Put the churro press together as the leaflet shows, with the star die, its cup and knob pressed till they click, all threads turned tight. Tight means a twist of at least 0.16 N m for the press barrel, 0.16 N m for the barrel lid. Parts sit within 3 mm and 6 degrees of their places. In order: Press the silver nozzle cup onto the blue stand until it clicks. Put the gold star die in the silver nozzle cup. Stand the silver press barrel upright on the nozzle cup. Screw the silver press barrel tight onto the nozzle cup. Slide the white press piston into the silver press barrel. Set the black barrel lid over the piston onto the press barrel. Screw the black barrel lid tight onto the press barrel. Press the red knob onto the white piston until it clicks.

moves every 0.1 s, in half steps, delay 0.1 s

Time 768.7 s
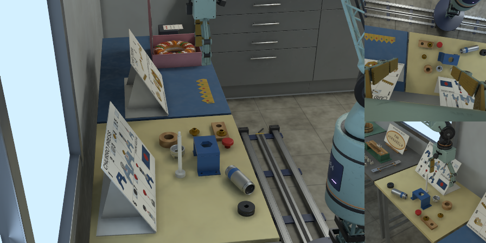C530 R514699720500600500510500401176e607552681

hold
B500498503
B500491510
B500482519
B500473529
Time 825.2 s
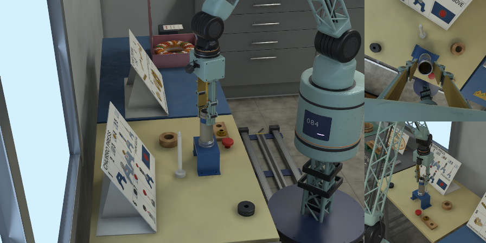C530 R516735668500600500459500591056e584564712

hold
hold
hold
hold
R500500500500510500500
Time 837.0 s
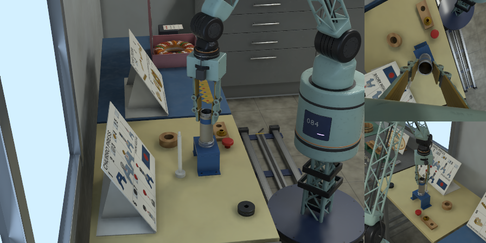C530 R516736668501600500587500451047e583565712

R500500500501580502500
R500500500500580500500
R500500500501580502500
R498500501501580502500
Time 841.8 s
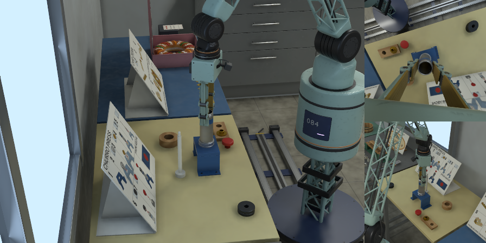C530 R516736668500600500469500405048e583565711

R500500500500532500500
R500500500500564500500
R500500500500580500500
R500500500500582500500
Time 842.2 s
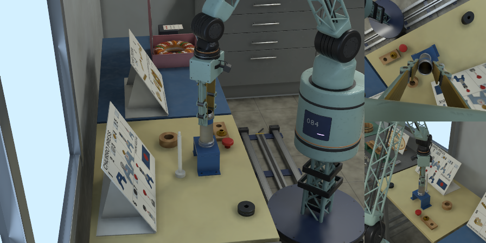C530 R516736668500600500447500415048e583565711

R500500500500582500500
R500500500500582500500
R500500500500582500500
R500500500500582500500
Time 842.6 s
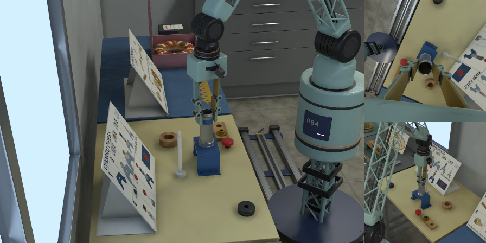C530 R516736668500600500407500462048e583565711

R500500500500582500500
R500500500500570500500
R500500500500538500500
hold
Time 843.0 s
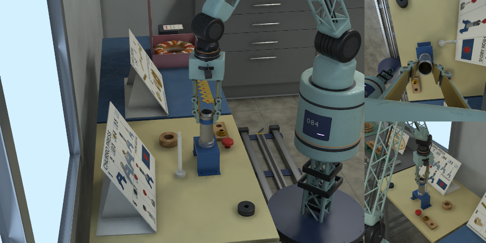C530 R516736668500600500402500518048e583565711

R500500500500504500500
hold
hold
R500500500500516500500
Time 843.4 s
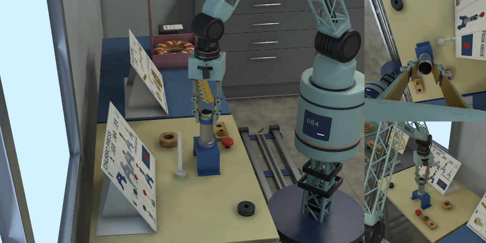C530 R516736668500600500403500523048e583565711

R500500500500528500500
R500500500500522500500
hold
hold
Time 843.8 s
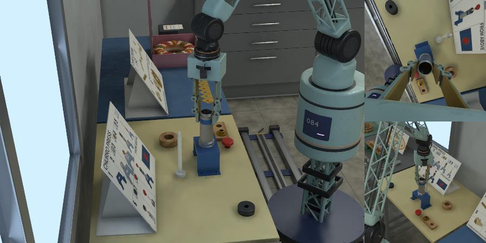C530 R516736668500600500406500535048e583565711

R500500500500530500500
R500500500500554500500
R500500500500540500500
R500500500499518498500
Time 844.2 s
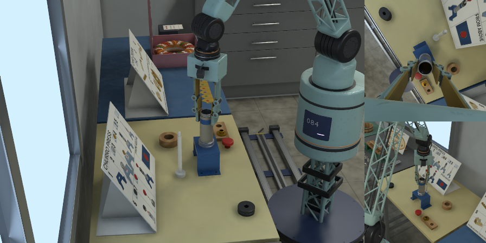C530 R516736668499600500415499552048e583565711

hold
hold
R500500500500514500500
R500500500500526500500
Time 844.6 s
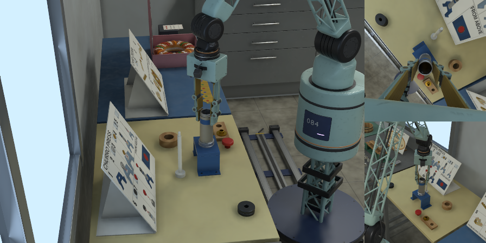C530 R516736668500600500419500558048e583565711

R500500500500520500500
R500500500500508500500
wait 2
R500500500500502500514
hold
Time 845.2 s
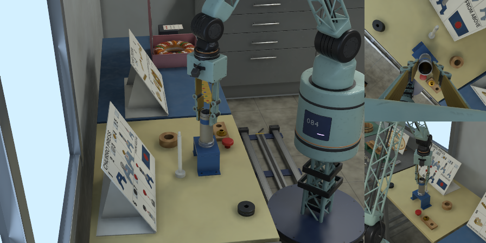C530 R516736668500600500426500567048e583565711

hold
hold
hold
hold
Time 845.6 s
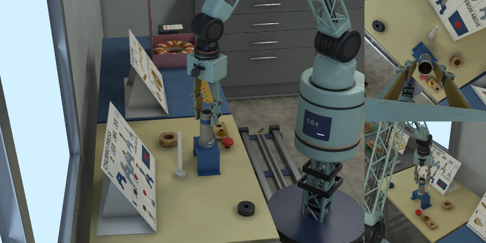C530 R516736668500600500427500568062e583565711

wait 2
R500500500500466500494
R500500500500432500500
R500500500500420500500
R500500500500420500500
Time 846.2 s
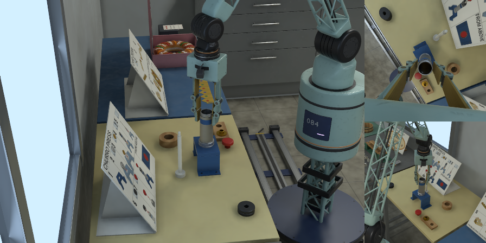C530 R516736668500600500409500541056e583565711

R500500500500420500500
R500500500500442500500
R500500500500474500500
hold
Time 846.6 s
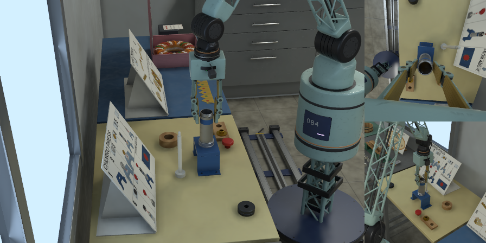C530 R516736668500600500400500493056e583565711

R500500500500502500482
hold
hold
hold
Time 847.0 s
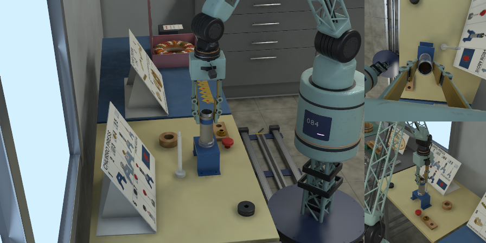C530 R516736668500600500400500493048e583565711

hold
R500500500500514500500
R500500500500536500500
R500500500500546500500
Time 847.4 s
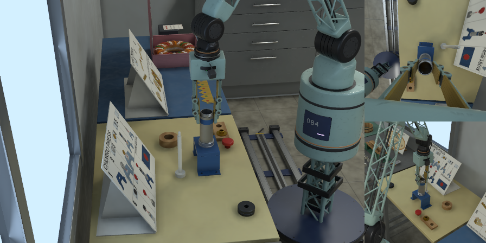C530 R516736668500600500400500500048e583565711

R498500501500542500500
R500500500500528500500
R500500500500516500500
hold
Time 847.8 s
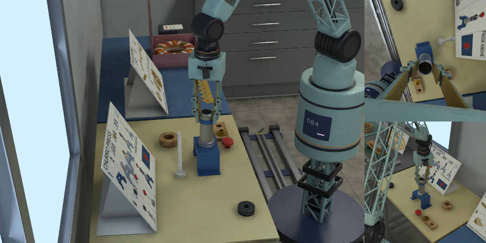C530 R516736668500600500403500524048e583565711

hold
R500500500500536500500
R500500500500568500500
R500500500500568500500
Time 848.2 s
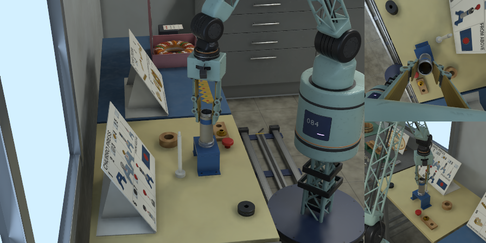C530 R516736668500600500412500547048e583565711

R500500500500550500500
R500500500499528498500
hold
R500500500500502500500
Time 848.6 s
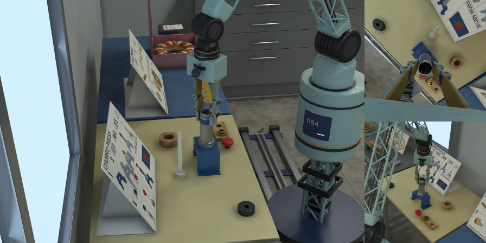C530 R516736668500600500425500566048e583565711

hold
R500500500500502500514
hold
hold
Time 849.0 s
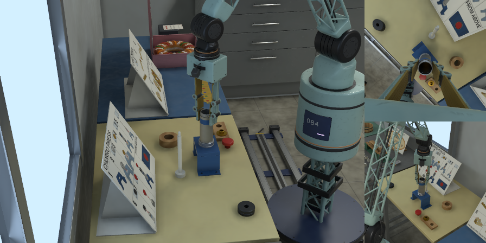C530 R516736668500600500425500566048e583565711

hold
hold
hold
R500480500
R498456501500500500474
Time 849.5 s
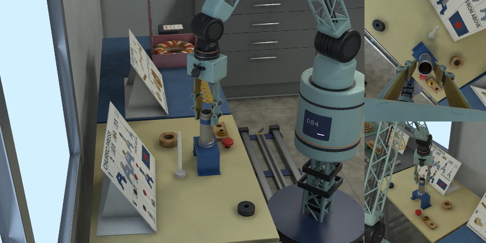C530 R516736668500600501426500567062e584564712

R497436497500496500500
R487434488500488500500
R459454466500464500500
R431478447499440498500
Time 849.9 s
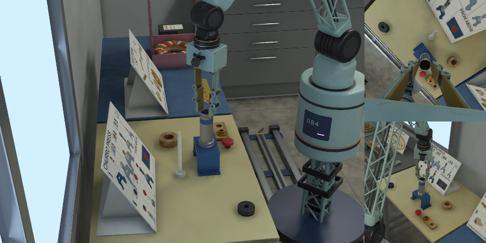C530 R515725667499600500423499564037e589561715

R418504437501428497500
R421514438502428499500
R432520445498436501500
R442530456496446501500
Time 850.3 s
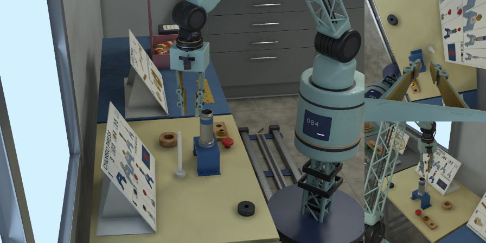C530 R500722655501600501402501520036e578569707

R463534471497462503500
R481534484497478503500
R493528494497490503500
R497520499
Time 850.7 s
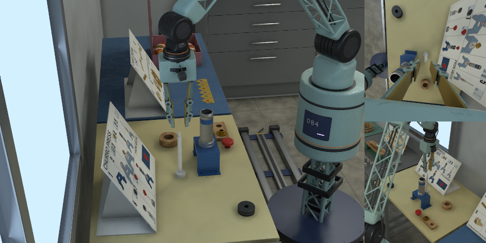C530 R491729648501600501400502491036e570576701

R503512501
R500506500
R500504500
hold
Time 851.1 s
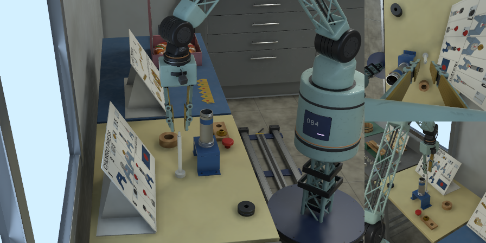C530 R491732648500600500401500490036e569577701

R500500500
hold
R500504500
R500524500
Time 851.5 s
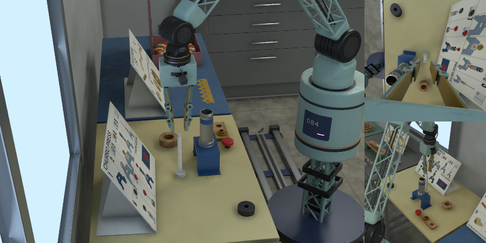C530 R491732648500600500401500490036e569577701

R500548500501498502500
R500564500
R500562500
R500546500500500500500
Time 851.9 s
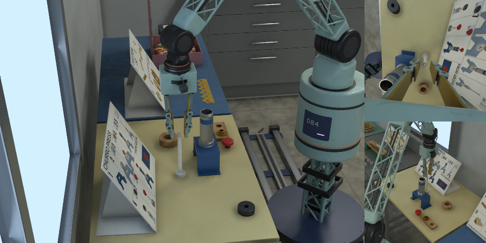C530 R491741648500600500401500489036e566581698

R500528500
R501510502
R500504500
hold
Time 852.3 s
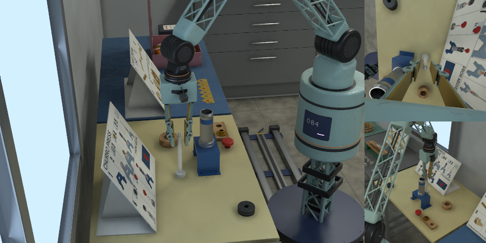C530 R491748648500600501401500489036e563584696

R500500500500500500464
hold
hold
hold
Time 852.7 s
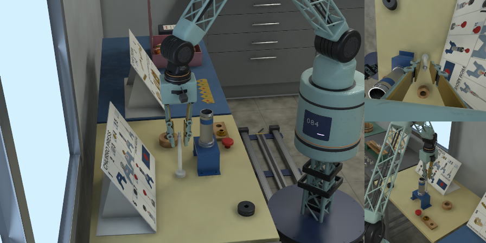C530 R491748648500600501401500489020e563584696

hold
hold
hold
hold
R500480500500498500500
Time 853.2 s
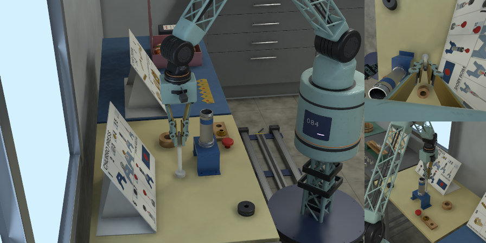C530 R491748648500600501401500489012e563584696

R500454500500490500500
R503418501500474500500
R503396501500456500500
R508382503502442499500
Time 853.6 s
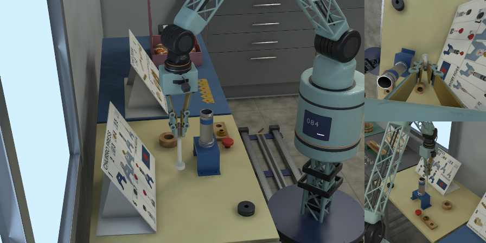C530 R491736648499600500403499475012e567579699

R509380507501434497500
R515380511501430497500
R519380516501426497500
R530386523501426497500
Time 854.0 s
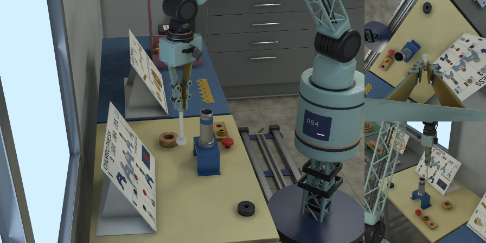C530 R494710650499600500427499431012e579569707

R539394530503428497500
R555412543503432497500
R565432552501438497500
R568462555501448497500
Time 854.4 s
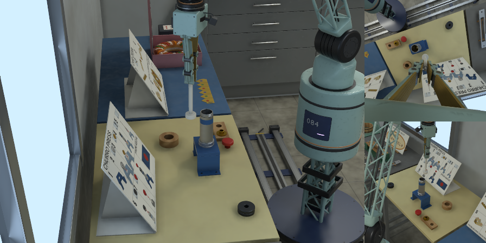C530 R503689657499600500472499404012e592559716

R563488553503460497500
R547508538505472496500
R528516524503484497500
R512518508503492497500
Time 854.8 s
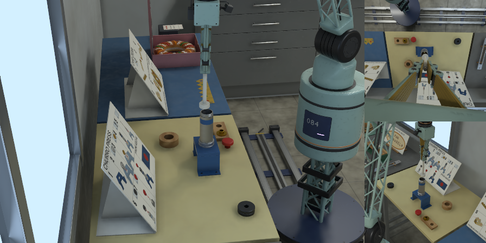C530 R515686667498600499499499400012e605552726

R503518503
hold
hold
hold
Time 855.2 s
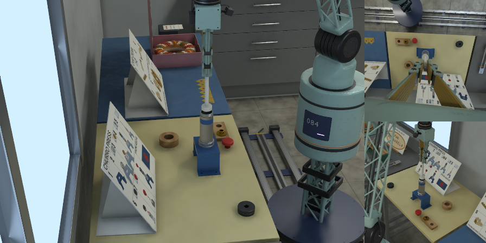C530 R516689668500600501501501400012e604552725

hold
R500508500498500501500
R501514502
R499514503
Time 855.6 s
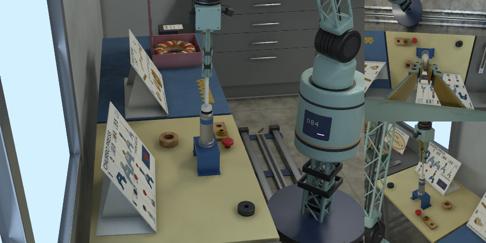C530 R516690668500600500501500400012e604552725

R500510500
R500510500
R500510500
R500506500
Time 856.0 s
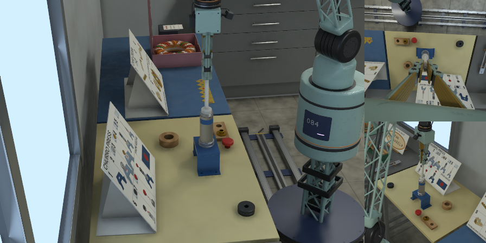C530 R516693668500600500501500400012e604552725

hold
hold
R500526500
R500556500
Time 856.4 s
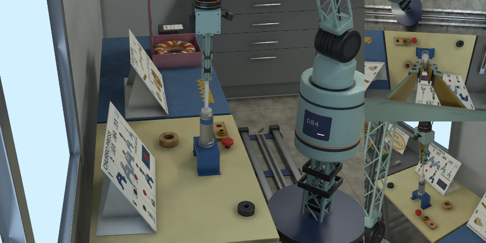C530 R516694668499600500501500400012e603552725

R499580498
R500584500
R500578500499500503500
R500568500
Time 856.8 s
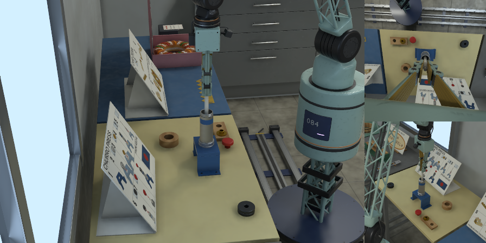C530 R516711668500600500501500400012e597556720

R503546501
R500530500
R501516502
R500510500
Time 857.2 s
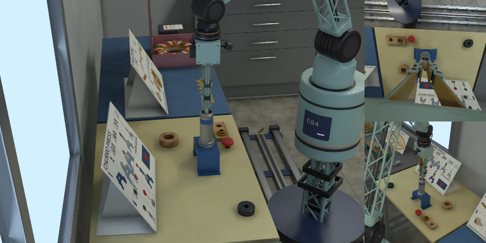C530 R516720668499600500501500400012e592559717

R500504500
hold
hold
R500502500500500500519
hold
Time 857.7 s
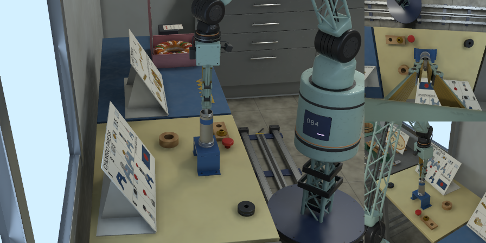C530 R516721668499600500501500400012e591559717

hold
hold
hold
hold
R500478500500500500540
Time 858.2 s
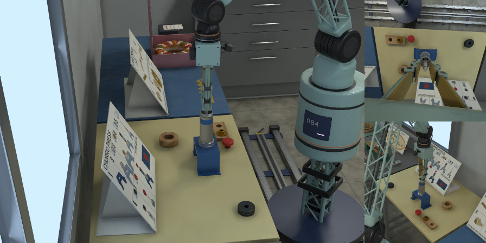C530 R516721668499600500501500400032e591559717

R500452500500500500540
R503428497500500500540
R506424487500496500540
R519446454500488500528
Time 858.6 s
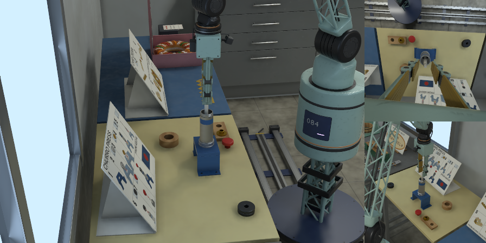C530 R516712668499600499501499400052e596556720

R534472421502480499500
R540494393502474499500
R545502387501468497500
R546508386499464498500
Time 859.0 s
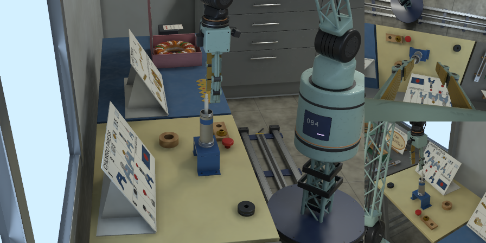C530 R522704653498600500514500401079e601556715

R546518386497462499500
R547530388497460497500
R544542391497458497500
R543558398497458497500
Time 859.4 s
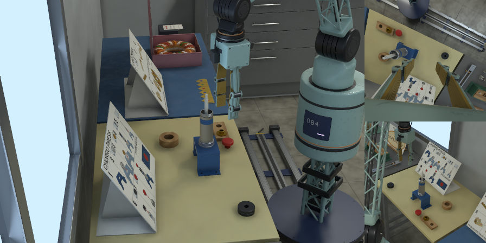C530 R532708629499600501541502409079e601561701

R539570406496458500500
R533584417496458500500
R530596427495458498500
R524606439495458498500
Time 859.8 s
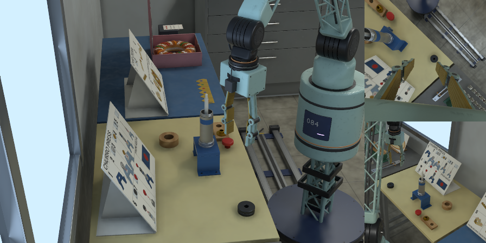C530 R540722608499600502567502426079e599570684

R520614452496460500500
R514618465496464500500
R510618475494466500500
R505610485494470500500
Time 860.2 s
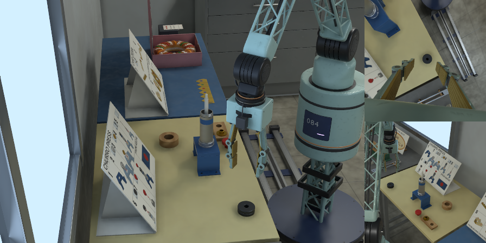C530 R545745597500600502586501449079e594582668

R505596492496476500500
R503578497496482501500
R500564500496486501500
R500542500
